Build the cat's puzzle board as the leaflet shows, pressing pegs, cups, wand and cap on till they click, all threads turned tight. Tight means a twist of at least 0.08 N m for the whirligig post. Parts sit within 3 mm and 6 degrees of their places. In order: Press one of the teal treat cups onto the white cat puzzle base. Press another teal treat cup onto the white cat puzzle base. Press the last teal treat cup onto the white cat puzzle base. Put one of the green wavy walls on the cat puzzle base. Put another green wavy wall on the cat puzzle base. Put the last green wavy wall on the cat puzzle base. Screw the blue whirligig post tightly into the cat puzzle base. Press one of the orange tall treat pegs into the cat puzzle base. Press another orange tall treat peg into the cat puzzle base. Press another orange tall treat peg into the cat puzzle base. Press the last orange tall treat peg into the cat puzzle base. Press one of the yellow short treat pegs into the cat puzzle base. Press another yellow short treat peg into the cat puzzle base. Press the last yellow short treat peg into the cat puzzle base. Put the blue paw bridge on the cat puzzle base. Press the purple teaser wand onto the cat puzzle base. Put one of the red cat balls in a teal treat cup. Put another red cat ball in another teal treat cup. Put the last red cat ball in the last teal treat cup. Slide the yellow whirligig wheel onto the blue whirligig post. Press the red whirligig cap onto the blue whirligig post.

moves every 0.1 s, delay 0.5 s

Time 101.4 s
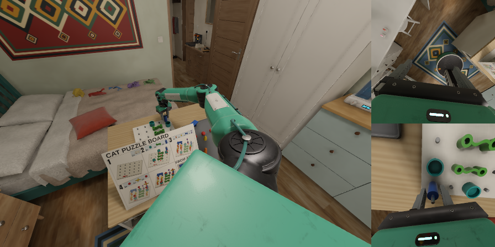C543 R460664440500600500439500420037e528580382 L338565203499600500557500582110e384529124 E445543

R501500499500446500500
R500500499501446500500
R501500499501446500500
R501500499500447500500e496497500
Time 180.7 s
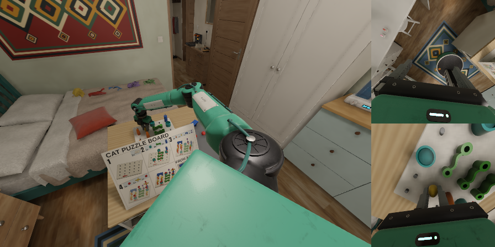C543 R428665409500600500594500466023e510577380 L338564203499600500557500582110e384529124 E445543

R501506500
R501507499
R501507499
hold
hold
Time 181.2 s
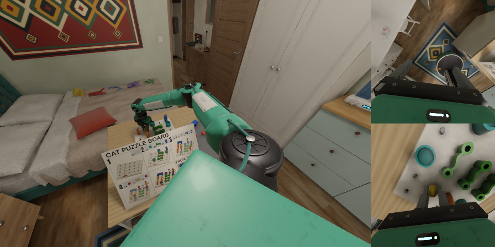C543 R428666409500600500594500466023e510577380 L338564203499600500557500582110e384529124 E445543

R501507499
R501511499
R501514499
R501515499
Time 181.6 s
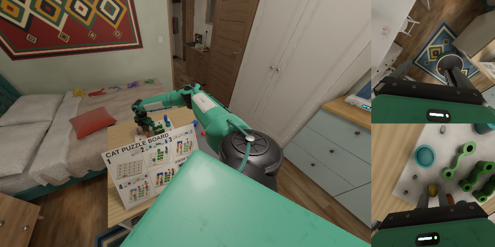C543 R428668410500600501594500466023e509578380 L338564203499600501557500582110e384529124 E445543

hold
hold
hold
R501507499
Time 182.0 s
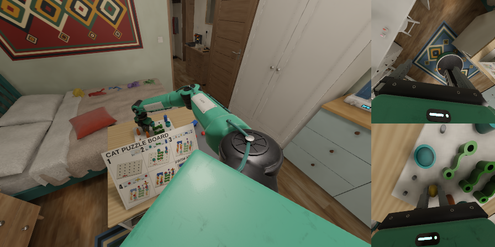C543 R428670410500600501594500466023e508579380 L337564203499600501557500582110e384529124 E445543

R501504499
R501501499
R501499499
hold
hold
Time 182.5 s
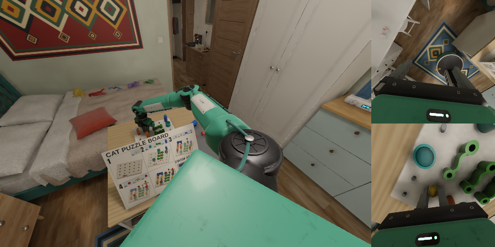C543 R428670410500600501594500466023e508579380 L337565204499600501557500582110e384529125 E445543

R501498499500500500512
hold
hold
hold
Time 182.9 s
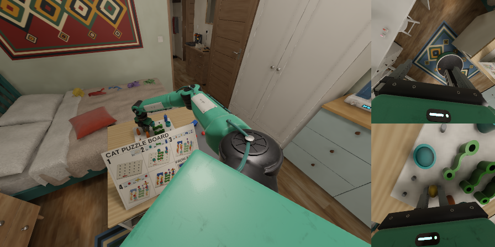C543 R428669409500600500594500466023e509579380 L338564203499600500557500582110e384529124 E445543

R501497500
R501491500
R501481500
R503472500
R512472502
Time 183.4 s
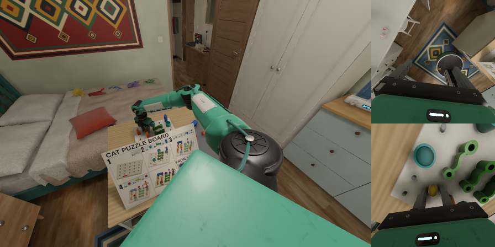C543 R428669409500600500594500466035e509579380 L338564203499600501557500582110e384529124 E445543

R528478506500499500500
R544484510500498500500e538486507
R555489512500497500500e547487505
R561493514500496500503e551491502
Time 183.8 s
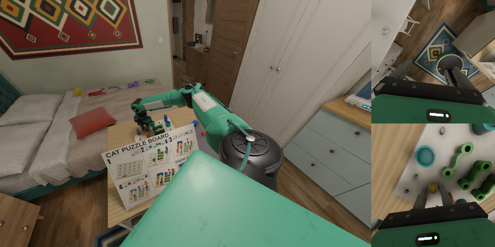C543 R428663409500600500594500466035e512575381 L338564203499600500557500582110e385529124 E445543

R561496514499496500500
R561497514499497500500
R561498514500497500500
R562499514500496500500
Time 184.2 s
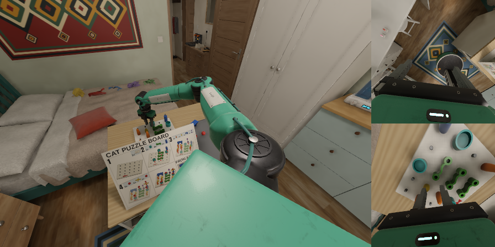C543 R442653413500600501595500468035e529569384 L338564203499600501557500582110e385529124 E445543

R562500513500496500500
R562501513500496499500
R561501514500497499500
R561501514500497500500
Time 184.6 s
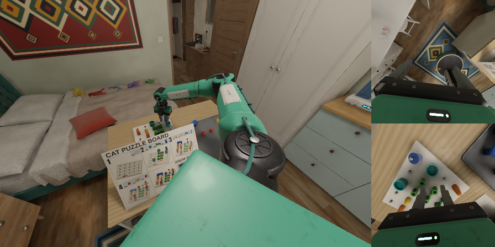C543 R469651419500600500596500473038e553566382 L338564203499600501557500582110e384529124 E445543

R562502514500497500500
R561503514500497500500
R562504514500496500500
R561505514501496499500
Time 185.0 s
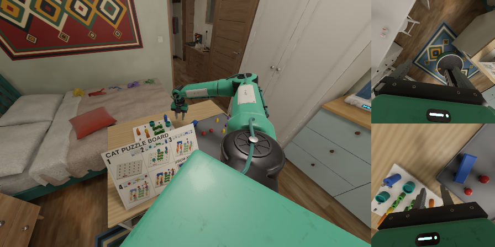C543 R496651425500600500598500479038e571565376 L337564203499600501557500582110e384529124 E445543

R561505514501497499500
R560507513500498500500
R558510513500498500500
R550513511
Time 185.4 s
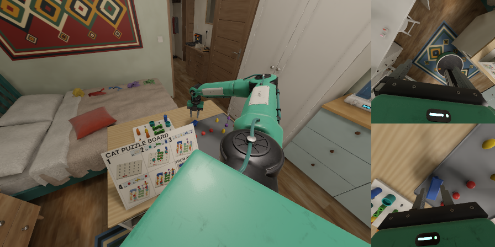C543 R524652431500600500599500484038e585562368 L337564203499600500557500582110e384529124 E445543

R538514508
R523512504
R510509501
R504506500
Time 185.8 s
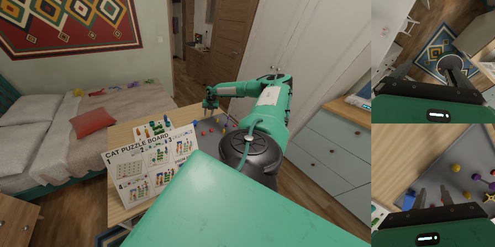C543 R550655438500600500599500488038e591561364 L337564203499600500557500582110e384529124 E445543

hold
hold
hold
hold
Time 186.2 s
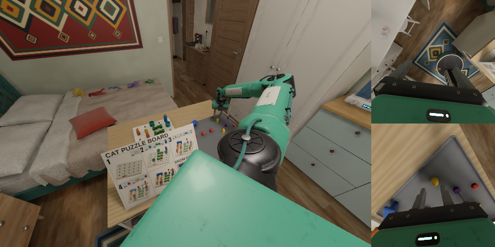C543 R564660441500600500599500489038e591561364 L337564204499600500557500582110e384529124 E445543

hold
R499500498
hold
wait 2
R500498499500510500500
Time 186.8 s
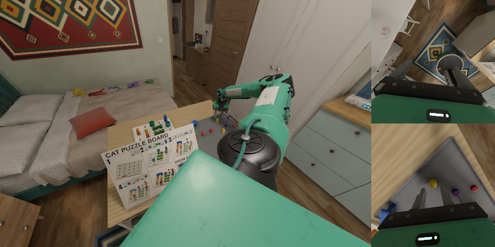C543 R565661441500600500599500489038e591561364 L337564204499600500557500582110e384529124 E445543

R500495499500521500500
R500496499500529500500
R500498499500534500500e502502498 Le499500501
R500499499500536501500
R500499499500537501500
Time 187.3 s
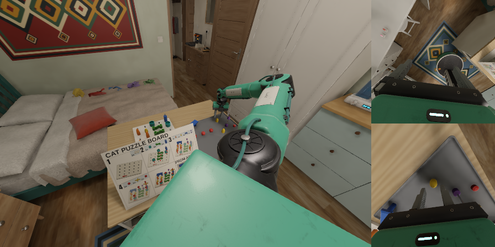C543 R565661441500600500599500487038e591561364 L337564204499600500557500582110e384529124 E445543

R501500499500536500500
R500500499500534500500
R500501499500533500500
R500501499500532501500
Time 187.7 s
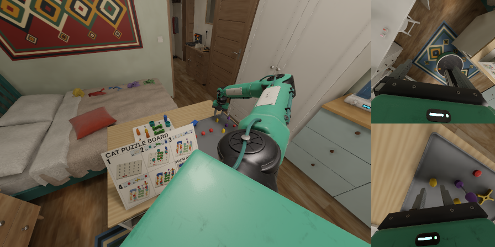C543 R564660441500600500583500444038e592561363 L337564204499600500557500582110e384529124 E445543

R500501499500532501500
R500502499500530500500
R500504499500520500500
R500506499500509500500
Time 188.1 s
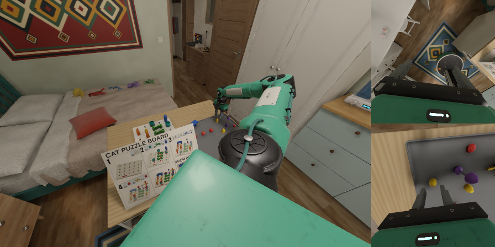C543 R565660441500600500542500409038e592561364 L337564204499600500557500582110e384529124 E445543

R501510499
R501516499
R500521499
R500523499
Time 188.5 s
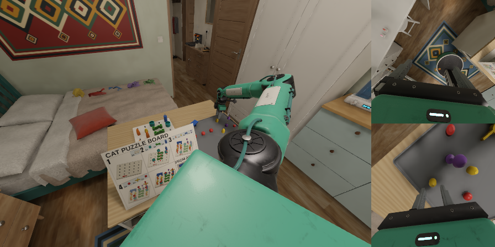C543 R564660441500600500497500400038e591561364 L337564204499600500557500582110e383529124 E445543

R500517499
R500509499500500500462
R501503499
hold
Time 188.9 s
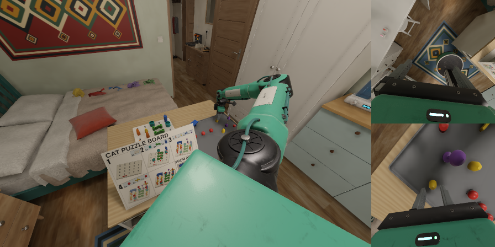C543 R564666441500600500493500400038e588562366 L337564204499600500557500582110e384530124 E445543

hold
hold
hold
R498494498
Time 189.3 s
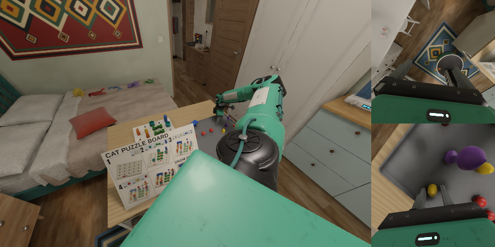C543 R564672441500600500493500400023e585564368 L337564203499600500557500582110e384529124 E445543

R494486497500499500500
R482478492500495500500
R468474487500490500500
R455476483500484500500
R447480480500480500500
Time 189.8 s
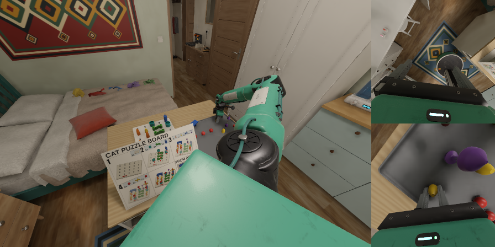C543 R564671441500600500493500400023e586564368 L337564203499600500557500582110e384529124 E445543

R443484479500477500500
R443487478500476500500
R443489478500476500500
R443491478499476501500
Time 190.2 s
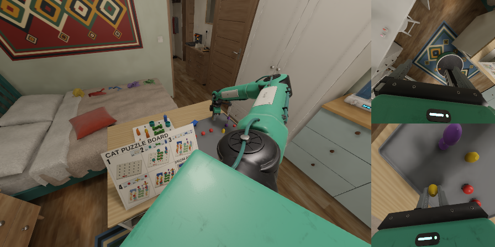C543 R551661436500600500508500400023e590561365 L337564204499600500557500582110e383529124 E445543

R442492478499475501500
R442493478500475500500e472503516 Le499499502
R441494478500475500500
R441494479500475500500
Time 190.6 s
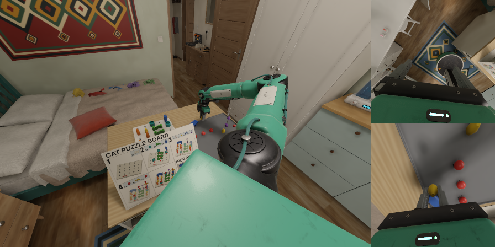C543 R526655427501600501543501410023e586562368 L337565204499600500557500582110e384529124 E445543

R442497477500475500500
R442496478500476501500
R442496478500476501500
R442498478500477500500e452502512
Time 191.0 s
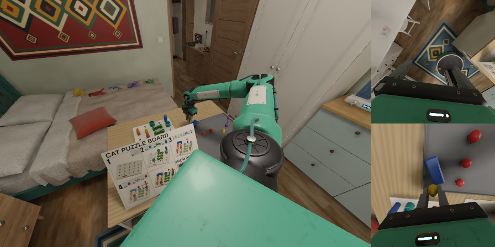C543 R499651418500600500574500432023e574564374 L337564203499600500557500582110e384530124 E445543

R442499478501478500500e450500510
R442499479501478501500
R442500478500479501500
R443502478500481500500
